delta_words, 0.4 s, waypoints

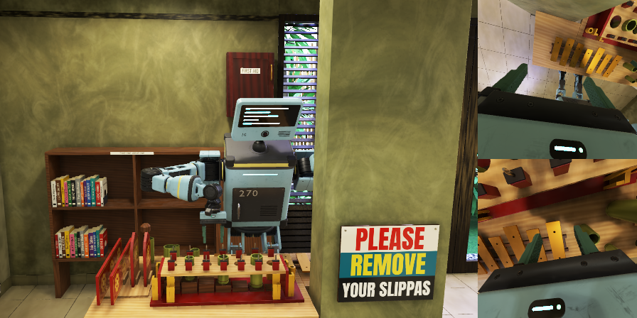R -106 638 1697, 1 99 -15, -100 0 -7, 62. L 391 305 1744, 0 100 0, -100 0 -7, 110. Base. Camera 1538, 0 17 99, 100 -1 0

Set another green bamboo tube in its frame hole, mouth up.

R left 84 down 27 away 46 tipaway 8 tipleft 1 L right 0 B500500500
